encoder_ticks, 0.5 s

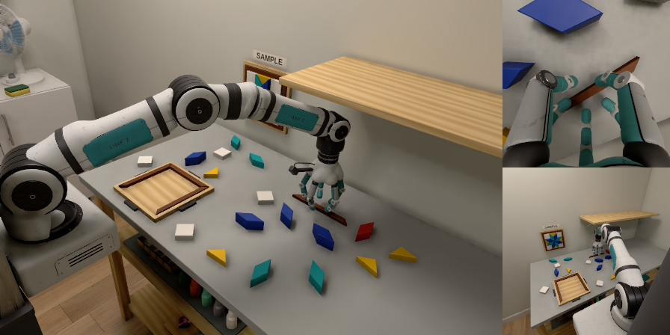R joints 23 64 49 0 68 -22, 725 -283 40, -1 0 -100, 100 -2 -1, 55, tips 0 -35 147, 34 -11 147, 21 29 147, -21 29 147, -34 -11 147. Torso joints 622. Base. Camera -114 -735 722, 64 56 -52, 68 -73 4
2311,2771,2603,2050,2821,1796,55,0,-35,147,34,-11,147,21,29,147,-21,29,147,-34,-11,147,622,0,0,2048

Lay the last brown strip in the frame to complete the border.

2310,2770,2610,2049,2814,1800,55,0,-35,147,34,-11,147,20,29,147,-21,29,147,-33,-11,146,622,0,0,2048
